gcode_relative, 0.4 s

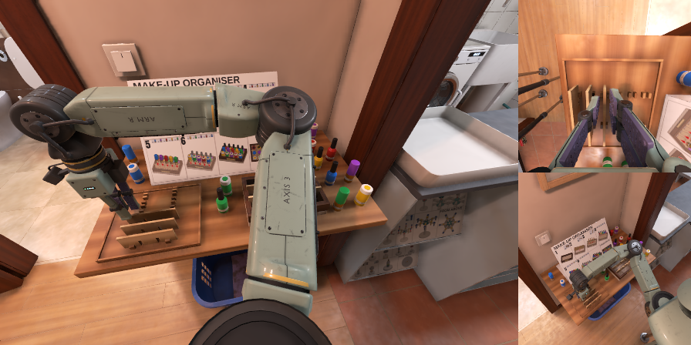R 522 320 76, 0 0 -100, 98 21 0, 16. Base. Camera 238 1 475, 72 1 -70, 1 -100 0

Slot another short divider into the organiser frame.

G91 G1 X-0.9 Y0.2 Z-18.6 A0.0 B0.0 C0.0 S0.0
